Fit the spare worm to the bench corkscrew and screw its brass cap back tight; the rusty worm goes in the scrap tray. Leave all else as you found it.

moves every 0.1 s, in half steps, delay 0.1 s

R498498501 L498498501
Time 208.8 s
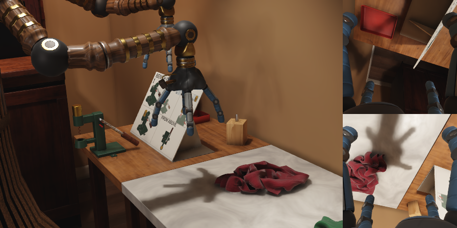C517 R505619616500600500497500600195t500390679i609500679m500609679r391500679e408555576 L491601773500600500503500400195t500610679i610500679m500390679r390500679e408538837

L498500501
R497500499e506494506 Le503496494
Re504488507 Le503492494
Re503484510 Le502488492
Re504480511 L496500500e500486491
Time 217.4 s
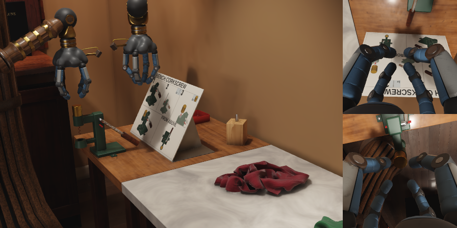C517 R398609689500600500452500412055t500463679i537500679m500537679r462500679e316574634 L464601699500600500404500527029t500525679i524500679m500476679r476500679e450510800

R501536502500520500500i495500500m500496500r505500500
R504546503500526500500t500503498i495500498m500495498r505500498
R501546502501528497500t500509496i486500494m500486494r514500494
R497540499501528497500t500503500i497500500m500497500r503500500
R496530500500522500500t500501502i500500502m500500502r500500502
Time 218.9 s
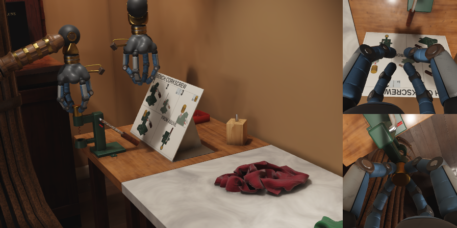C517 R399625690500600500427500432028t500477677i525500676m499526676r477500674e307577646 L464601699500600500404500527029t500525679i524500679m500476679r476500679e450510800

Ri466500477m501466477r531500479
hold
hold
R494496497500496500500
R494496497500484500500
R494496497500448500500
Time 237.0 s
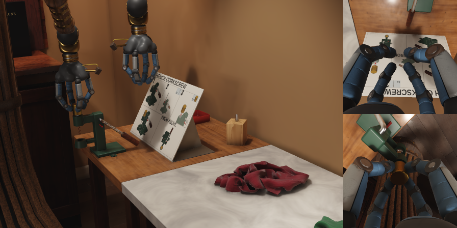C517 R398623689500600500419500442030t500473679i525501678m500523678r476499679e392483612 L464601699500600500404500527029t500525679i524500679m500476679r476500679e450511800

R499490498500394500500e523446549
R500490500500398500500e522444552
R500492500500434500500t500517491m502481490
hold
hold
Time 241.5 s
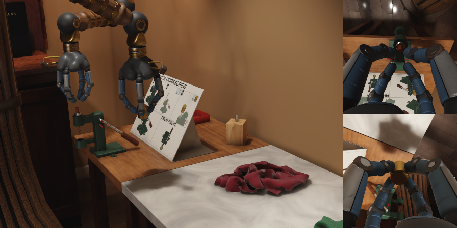C517 R467611629500600500400500493030t500473679i526500679m500522678r477499679e383486596 L399613690500600500404500527029t500525679i524500679m500476679r476500679e440536785

hold
L498500501
hold
hold
R498496501t501518490i475495485m501485492
hold
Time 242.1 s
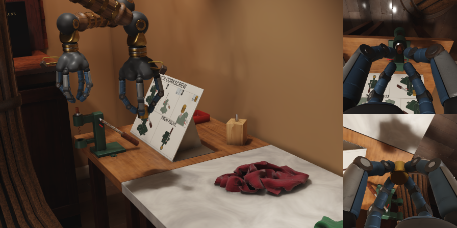C517 R467611629500600500400500493030t500473679i526500679m500522678r477499679e383486596 L399614690500600500404500527029t500525679i524500679m500476679r476500679e440536785

hold
hold
L496510497t500496500i496500500m500504500r504500500
L495522496t500496498i496500498m500505498r504500498
L494534497t500498500i498500500m500502500r502500500
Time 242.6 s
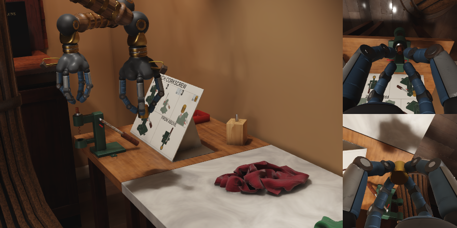C517 R467611630500600500400500493030t500473679i525500678m500522678r477499679e383486596 L399615689500600500404500527026t500523679i523500679m500477679r477500679e440536784

L494538497t500499499i498500499m500502499r502500499
L495534498t500496498i494500497m500506497r506500497
L497526499t500496501i497500501m500503501r503500501
L498514501t500497501m500502501
Lt500498501i499500502m500501502r501500502
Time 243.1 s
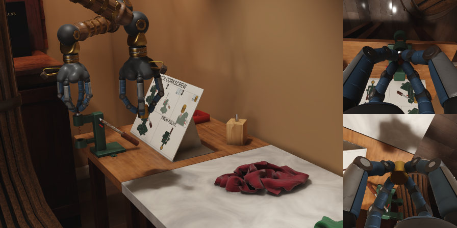C517 R467611629500600500400500493030t500473679i525500678m500522678r477499679e383486596 L399624689500600500404500527016t500518678i518500678m500482678r482500678e438539784

Lt500495500i496500500m500504500r504500500
Rt501519490r519496489 Li495500500m500505500r505500500
Lt500496500i495500500m500505500r505500500
Lt500501500i495500500m500502500r500499500
Li495500500m500500499
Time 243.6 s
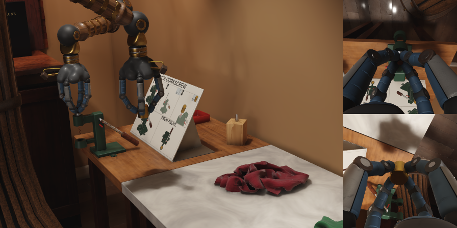C517 R467611630500600500400500493030t500473679i525500678m500522678r477499679e383486596 L399624689500600500404500527009t500514679i514500679m500485680r485500680e438539784

Lt500497498i496500497m500505497r506500497
Lt500491496i491500494m500511494r513500494
R496496500t501519490m501486493r519496490 Lt500489495i488499492m500515493r516500492
hold
L497496499
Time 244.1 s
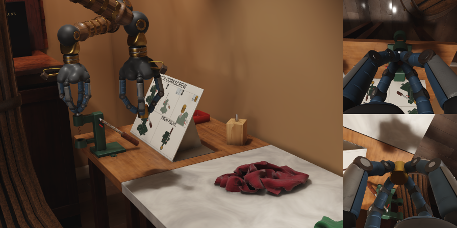C517 R467611630500600500400500493030t500473679i525500678m500522678r476499679e383486596 L399624689500600500404500527006t500513679i512500679m500487679r486500679e438539784

L496482497t500492495
L495462498i488500493m500514492e513488495
L496438500
L497418499
L497410499t500491495i487500492r515499492
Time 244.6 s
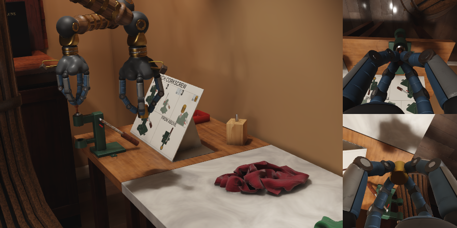C517 R467611630500600500400500493030t500473679i525500678m500522678r476499679e383486596 L399614689500600500404500527006t500513679i512500679m500487679r486500679e440537784

L497414499t500489494i486500491m500516490r517499490
L497432499t500488493i484500490m500518489r518499489
L496454500r519499489e514488488
L496478500
Li484499490
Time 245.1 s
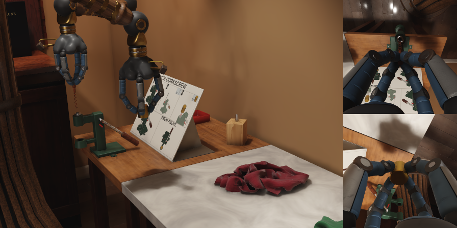C517 R467611630500600500400500493030t500473679i525500678m500522678r476499679e383486596 L399596689500600500404500527006t500513678i512501678m501487679r486500679e443533782

hold
hold
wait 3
L496500497
hold
hold
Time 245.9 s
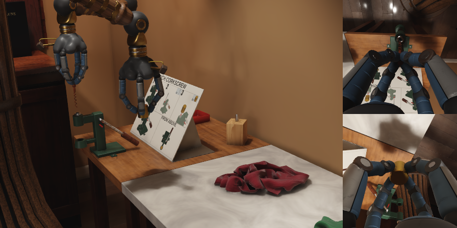C517 R467611630500600500400500493030t500473679i525500678m500522678r476499679e383486596 L399596689500600500404500527006t500513678i512501678m501487679r486500679e443533782

L496498500
Lt501488493i485499491m500519488
Rt501519490i475494486m501487493 L503496505
Rt501519490 L516494516
Rt501519489 L533488532
Rt501519489 L552482545
Rt501519489 L565480556
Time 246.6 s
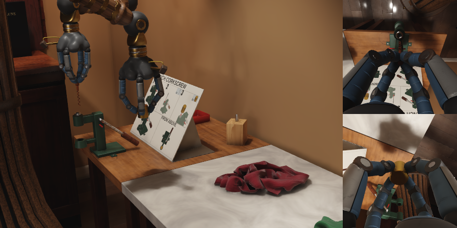C517 R467611629500600500400500493030t500473679i525500678m500522678r476499679e383486596 L403595693500600500404500527006t500513678i512501678m501488679r486500679e444530788

Rt501519490 L572478565e498436588
L576476568
L578474567
L579474564
L577476565
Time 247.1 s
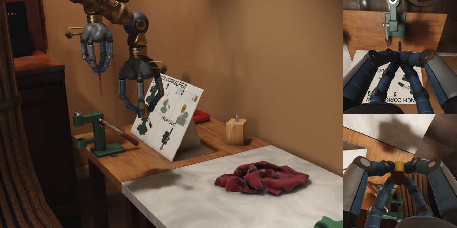C517 R467611630500600500400500493030t500473678i525500678m500522678r476499679e383486596 L424589710500600500404500527006t500513678i512501678m501488679r486500679e441514812

L578476567t501487493i486499492e477440565
L579476569t501487493r519499488e477438558
L578474567t501488493
L578476567t501488493
L578476567t501488493
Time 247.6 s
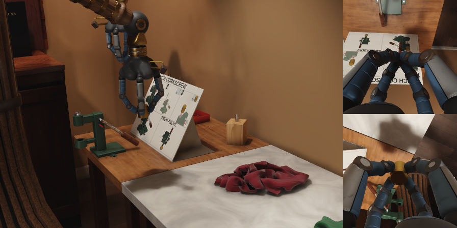C517 R467611630500600500400500493030t500473678i525500678m500522678r476499679e383486596 L446583728500600500404500528006t500513679i512500678m501487679r486500679e434498831

L576476568t501488493r519500489
Rt501519490i475493486 L578474567t502488493e484460525
Rt501519490r518495491 L578474567t502488493e487462521
Rt501519490 L576476568t502488493e488472516
Rt501519490 L578476567t502488493e492474511
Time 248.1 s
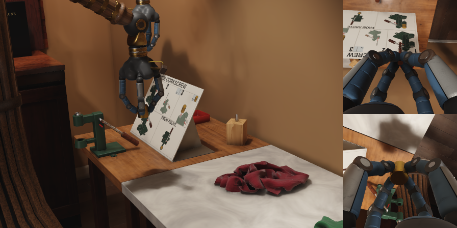C517 R467611630500600500400500493030t500473678i525500678m500522678r476499679e383486596 L469576747499600500404500528006t500513679i512500678m501487679r486500679e427487841

Rt501519490m502487494 L577474565t502488493e496474509
Rt501519490r519496490 L576474568t502487493e498478505
Rt501519490 L576476568t502487493m499520488e504482500
Rt501519489m502487493 L578474567t502487493e511484494
Rt501519490 L577474565t502487492e512484493
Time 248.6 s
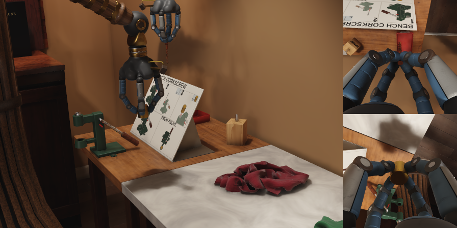C517 R467611630500600500400500493030t500473678i525500678m500522678r476499679e383486596 L491570766499600499404500527006t500513679i512500678m501487679r486500679e424480844

Rt501519490 L577474565t502487492i486500492e518486488
Rt501519490 L572476565t502487492e523492483
Rt501519490 L567476559t502488492m499520487e523492483
Rt501519490 L554480548t502488492e521494484
Rt501519490 L537486534t502488492e519496485
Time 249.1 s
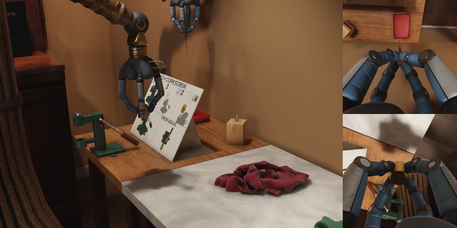C517 R467611630500600500400500493030t500473678i525500678m500522678r476499679e383486596 L513564784499600499404499528006t500513678i512500678m501487679r486500679e427476842

Rt501519490 L520490519t502487493r519499489
Rt501519490 Lt502487493
Rt501519490 L496496500t502487493
Rt501519490 Lt502487493
Rt501519490 Lt502487492i487499492
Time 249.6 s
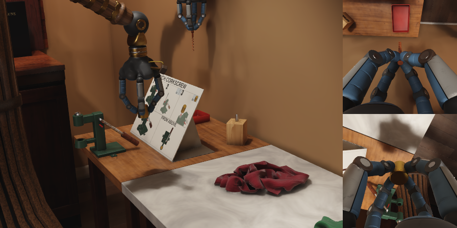C517 R467611630500600500400500493030t500473678i525500678m500522678r476499679e383486596 L519562789500600500404500527006t500513679i512501678m501488678r486500679e429475841

Rt501519490 L497498499t502487492
Rt501519490 L497502499t502487492
Rt501519490e504508507 L497506499t502487492e510512492
Rt501519490e505510504 L496508500t502487493e510516492
Rt501519490 L495512498t502487493e508518493
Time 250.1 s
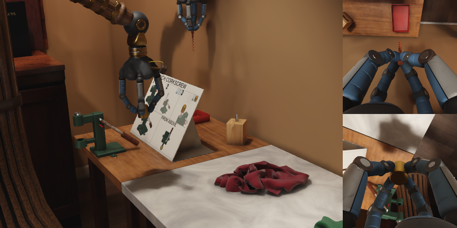C517 R467611630500600500400500493030t500473678i525500678m500522678r476499679e383486596 L519563789500600500404500527006t500513678i512500678m501487679r486500679e429476841

Rt501519490e504512503 L495514498t503487493e510524492
R496494500t501519490e504514503 L497520499t503487492e510528492
Rt501519490e503516501 L497524499t503487492e510532492
Rt501519490e503516501 L497526499t503487492i487500493e510532492
Rt501519490i475492486e503518501 L496528500t503487493m499521487e508536493
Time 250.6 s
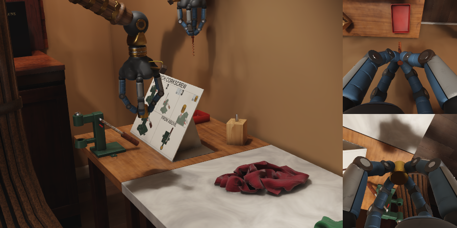C517 R467611630500600500400500493030t500473678i525500678m500522678r476499679e382487594 L519569789500600500404500527006t500512679i512500678m501487679r486500679e429482841

Rt501519490m502488494e503518501 L496530500t503487493e508538493
Rt501519490e502520499 L495534498t503487493e510542492
Rt501519490e502520499 L496536500t503487492e510544492
R497496499t501519490e502522499 L497538499t503487492e510546492
Rt501519490e502522499 L497540499t503487492e510546492
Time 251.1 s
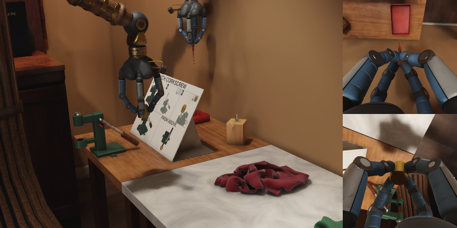C517 R467611630500600500400500493030t500473679i525500678m500522678r476499679e381490591 L519579789500600500404500527006t500513679i512500679m501487679r486500679e429492841

Rt501519490e500524500 L497540499t503487492e510548492
Rt501519490e500524500 L496540500t503487492e508548493
Rt501519490e501524502 L495542498t503487493e508548493
Rt501519490e501524502 L495542498t503487493e508548493
Rt501519490e501524502 L497540499t503487492i487499492e510548492
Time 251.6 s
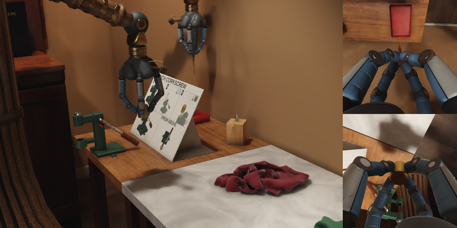C517 R467611630500600500400500493030t500473679i525500678m500522678r476499679e380495589 L519591789500600500404500527006t500512679i512500679m501487679r486500679e429504841

Rt501519490e501524502 L497540499t503487492e510548492
Rt501519489e501524502 L497540499t503487492e508546493
Rt501519489e502524504 L496538500t503487493e508544493
Rt501519490e502522504 L496536500t503487493e508542493
Rt501519490e502522504 L496534500t503487493e508542493
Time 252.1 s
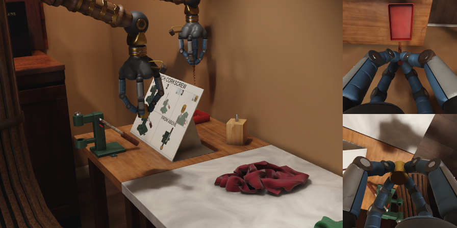C517 R467610630500600500400500493030t500473678i525500678m500522678r476499679e379499588 L519603789500600500404500527006t500512679i512500678m501487679r486500679e429516841

Rt501519490e502522504 L497530499t503487492e508538493
Rt501519490e502522504 L497528499t503487492e508536493
R497498499t501519490e503520505 L497526499t503487492e508532493
Rt501519490e503518505 L497524499t503487492e508530493
Rt501520490e503518505 L497518499t503487492e508526493
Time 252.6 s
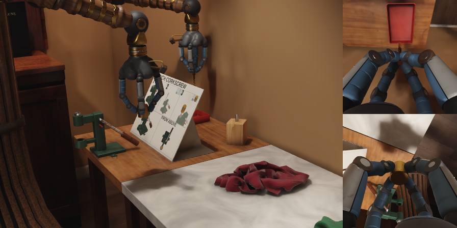C517 R467610629500600500400500493030t500473678i525500678m500522678r476499679e377503587 L519612789500600500404500527006t500512679i512500678m501487679r486500679e429525841

R496498500t501520489 L496514500t503487492e508522493
Rt501520489 L495512498t503487492m499521486e506516494
Rt501520489 L497508499t503487492e506512494
R497500499t501520489 L497504499t503487492e506510494
Rt501520489 Lt503487493e506506494
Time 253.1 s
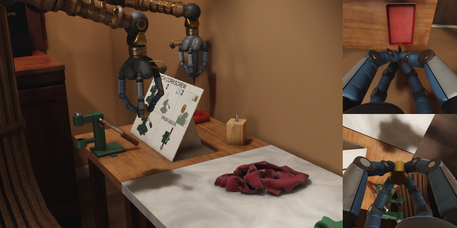C517 R467610630500600500400500493030t500473679i525500678m500522678r476499679e377505587 L519617789500600500404500527006t500512679i512500678m501487678r486500679e429530841

Rt501520489 Lt503487493
Rt501520489 Lt503487493
Rt501520489 Lt503487492
Rt501520489 Lt503487492
Rt501520489 L497502499t502489493i490500495m499519488r517500490
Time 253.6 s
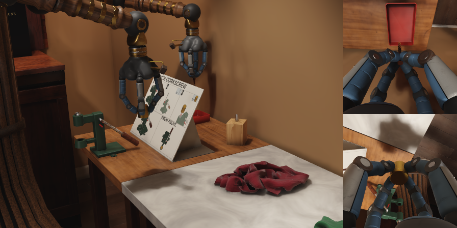C517 R467611630500600500400500493030t500473679i525500678m500522678r476499679e377505587 L519617789500600500404500527006t500512679i512500678m501487678r486500679e429530841

Rt501520489 L496516500503500496500t502491495i492500496m499516490r514500492
Rt501520489 L496536500506500490500t502493496i494500497m499514492r512500494
Rt501520489 L495562503508498486500t501494497i495500497m499512494r510499495
Rt501520489 L493580504511500483500t501495497m499510494r509499495
Rt501520489i476492486 L495582503510500481500t501495497i496500497m499509495e494544497
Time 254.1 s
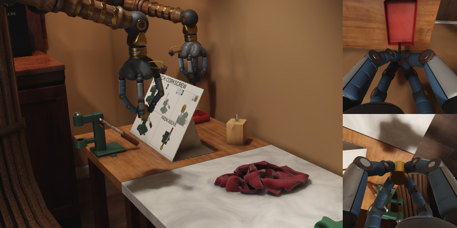C517 R467611630500600500400500493030t500473679i525500678m500522678r476499679e377505587 L519626789506600504404505527007t500513679i513500679m501487679r486500679e428534842

Rt501520489 L496574502508500482500t501496498i496500498r508500496e495538496
Rt501520489 L497560504507500487500t501496498m499508496e499532494
Rt501520489 L498546501t501496498r507499496e507532487
Rt501520489 L494532497t501496498m499507497e504522491
Rt501520489 L484524493498500501500t501496498
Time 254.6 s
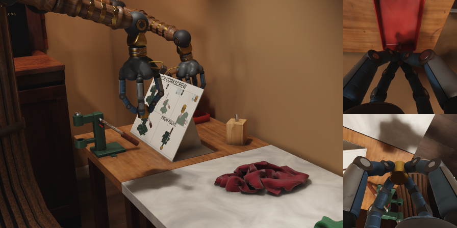C517 R467611630500600500400500493030t500473679i525500678m500522678r476499679e377505587 L519645790518598510405514528007t500514679i513501679m501487679r486500680e425544841

Rt501520489 L469522485497500504500t501496498i496499498
Rt501520489 L456528478497500506500t501496498r506500497
Rt501520489 L455538477494500510500t501496498i496499498r505500498
Rt501520489 L462542480493500513500t501495497m500506496
Rt501520489 L468546483493500516500t501494497m500505497r504500498
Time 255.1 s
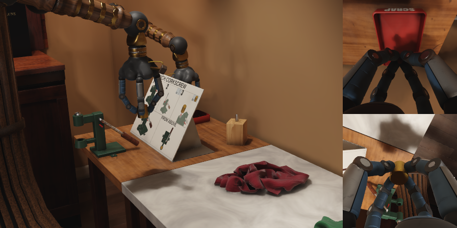C517 R467611630500600500400500493030t500473679i525500678m500522678r476499679e377505587 L511653786513599508404511527009t500515680i515500680m501487679r487500679e423549842

Rt501520489r518495490 L473550485491500516500t500495497i494500497m500504498r503500499e512530480
Rt501520489 L481544490492500514500t500497499i496502498m500501500r500500499e512526480
Rt501520489 L487532493492500511500t500501500i499503499m500498501r498500501e511522483
Rt501520489 L491514496t500506501i505501500m499494501r494500501e509512488
Rt501520489 Lt500506500i506500500m499492501r493500501e507506492
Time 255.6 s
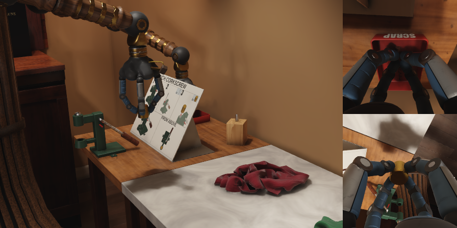C517 R467611630500600500400500493030t500473679i525500678m500522678r476499679e377505587 L505665782501600500404501527007t500515680i515500680m501488678r487500678e425556838

Rt501520489 Li504500499m499494500
Rt501520489 Lt500501499
Rt501520489
Rt501520489
Rt501520489 L498496501
Rt501520489 L500494500
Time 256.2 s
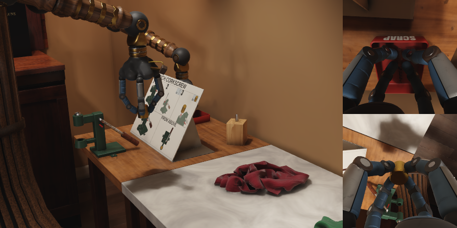C517 R467611630500600500400500493030t500473679i525500678m500522678r476499679e377505587 L505666782500600500404500527020t500520679i520500679m500481679r481500679e425556838

Rt501520489
Rt501520489
Rt501520489
Rt501520489 Lm500499500r499500500
Rt501520489 L496488500t500504500i504500500m500495500r495500500
Rt501520489 L497472499
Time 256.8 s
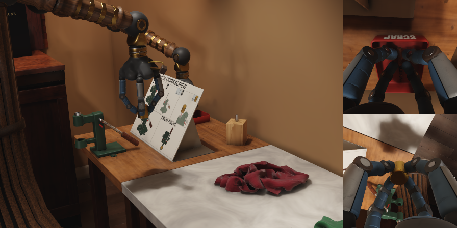C517 R467611630500600500400500493030t500473679i525500678m500522678r476499679e377505587 L505665782500600500404500527020t500520679i520500679m500480679r480500679e425556838

Rt501520489 L502458495t500504500
Rt501520489 L507448484
Rt501520489 L519454469
Rt501520489 L535470451e550490461
Rt501520489 L544484435e566498441
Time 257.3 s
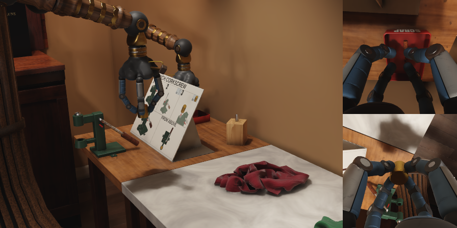C517 R467611630500600500400500493030t500473679i525500678m500522678r476499679e377505587 L508654777500600500404500527029t500524679i524500679m500476679r476500679e427552838

Rt501520489r518495491 L555488422e569502430
Rt501520489 L559490417e570506420
Rt501520489 L559490417e567506415
Rt501520489 L558484418e564502412
Rt501520489 L556480419e560500410
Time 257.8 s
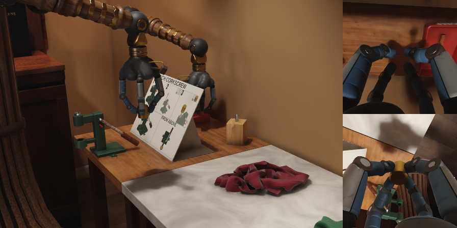C517 R467611630500600500400500493030t500473679i525500678m500522678r476499679e377505587 L525652756499600500404499527029t500524679i524500679m500476679r476500679e444551820

Rt501520489 L558476418e555498408
Rt501520489 L558474418e553496402
Rt501520489 L558468418e551492397
Rt501520489 L557464421e543488396
Rt501520489 L555462422e541488388
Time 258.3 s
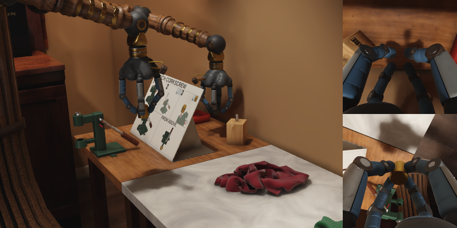C517 R467611630500600500400500493030t500473679i525500678m500522678r476499679e377505587 L541645733499600500404499527029t500524679i524500679m500476679r476500679e458549796

Rt501520489 L553462423e536488382
Rt501520489 L549462427e531486378
Rt501520489 L546464434
Rt501520489m501489494 L536470448
Rt501520489 L523480462
